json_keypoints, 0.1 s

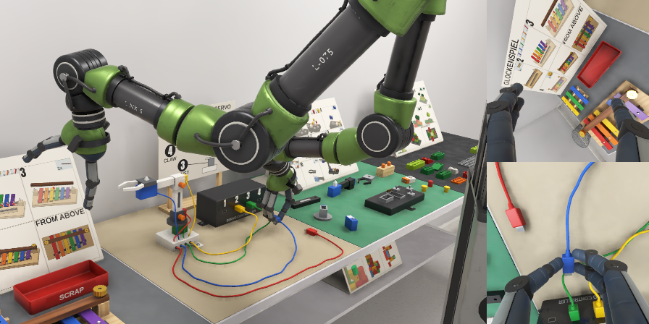R 389 -417 49, 4 -2 -100, 55 83 1, 11, tips 0 -14 144, 12 15 147, -12 14 147. L 715 131 300, 57 -7 -82, -82 -2 -57, 126, tips 0 75 145, 12 -74 147, -12 -74 147. Base. Camera 77 1032 706, 26 -91 -32, -95 -29 5
{"right": {"points": [383.5, -415.1, 169.1, 379.8, -430.3, 49.1, 397.2, -404.2, 49.3], "thumb": [0.0, -14.2, 144.3], "index": [11.5, 14.7, 146.7], "middle": [-11.5, 13.8, 146.8]}, "left": {"points": [646.4, 139.2, 398.2, 655.0, 128.8, 258.3, 774.9, 132.3, 341.8], "thumb": [0.0, 75.2, 145.4], "index": [11.5, -74.1, 146.5], "middle": [-11.5, -74.1, 146.5]}, "base": [0.0, 0.0, 0.000]}

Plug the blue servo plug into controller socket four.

{"right": {"points": [396.8, -468.4, 183.6, 399.0, -474.1, 63.4, 408.8, -456.7, 64.4], "thumb": [0.0, 3.8, 136.3], "index": [11.5, 0.6, 140.7], "middle": [-11.5, -3.3, 139.8]}, "left": {"points": [646.8, 139.0, 398.0, 655.4, 128.6, 258.2, 775.3, 132.0, 341.6]}, "base": [-0.1, 0.1, 0.000]}
